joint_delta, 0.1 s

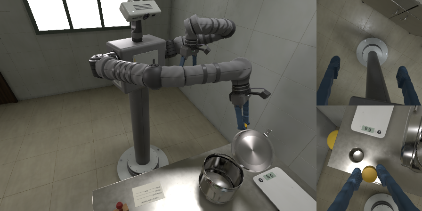R joints 99 -7 -90 50 -128 97 -160, 690 111 216, 36 6 -93, 14 -99 -1, 33. L joints 118 40 -82 128 -97 119 -125, 317 123 307, 0 0 -100, 5 -100 0, 124. Camera 855 -529 715, -61 51 -60, 63 78 2

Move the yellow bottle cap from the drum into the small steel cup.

R445483510480478373484495 L500501500500500499500500
